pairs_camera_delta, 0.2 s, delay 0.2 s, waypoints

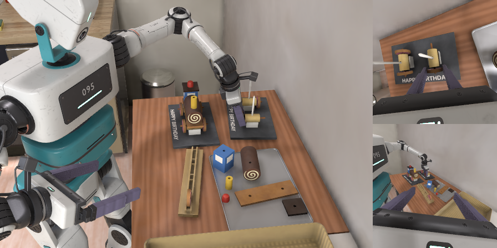R -159 121 856, 64 -15 76, 75 36 -56, 128. L 208 -26 1491, 31 65 70, 0 73 -68, 51. Base. Camera 929, -2 -80 -60

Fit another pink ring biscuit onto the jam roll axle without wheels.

R: position x=-1 y=+0 z=-1 | L: position x=+2 y=+0 z=+0 rotation rx=-0.3 ry=+0.6 rz=+0.5 grip=+10 | base forward=+0 left=+0 turn_left=+0.0
